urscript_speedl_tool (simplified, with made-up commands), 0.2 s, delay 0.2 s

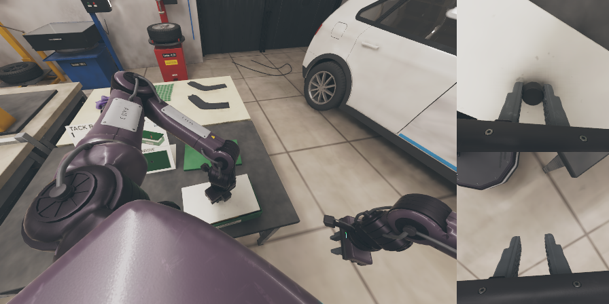R 353 587 82, 0 100 0, 33 0 94, 30. L -36 616 258, -7 100 7, 78 1 63, 25. Base. Head 36 50. Camera 720, 0 77 63, 100 0 0

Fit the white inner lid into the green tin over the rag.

right: speedl(in_tool([-0.002, 0.001, 0.001, 0.00, 0.00, 0.00]), a=5)
right: rq_move(185)
left: speedl(in_tool([-0.023, 0.013, 0.013, 0.00, 0.00, 0.00]), a=5)
left: rq_move(255)
set_base([0.000, 0.000, 0.00])
set_head([0.00, 0.00])
